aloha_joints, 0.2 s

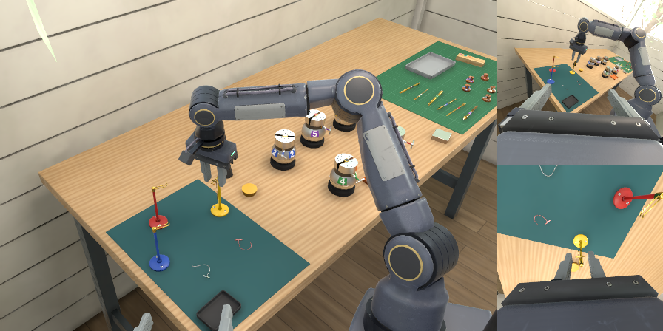R joints 36 38 47 73 -53 87 -65, 528 -374 131, -3 -11 -99, 97 -23 0, 30. L joints 12 11 5 105 56 74 80, 432 102 283, 12 -95 -28, -95 -19 23, 110. Torso joints 481. Camera 274 451 880, 16 -76 -63, -98 -22 2
[0.213, 0.194, 0.080, 1.830, 0.984, 1.292, 1.394, 1.00, 0.634, 0.664, 0.815, 1.266, -0.924, 1.513, -1.133, 0.27, 0.481]

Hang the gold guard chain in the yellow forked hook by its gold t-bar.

[0.213, 0.194, 0.080, 1.830, 0.984, 1.292, 1.394, 1.00, 0.638, 0.656, 0.819, 1.269, -0.919, 1.506, -1.133, 0.41, 0.481]
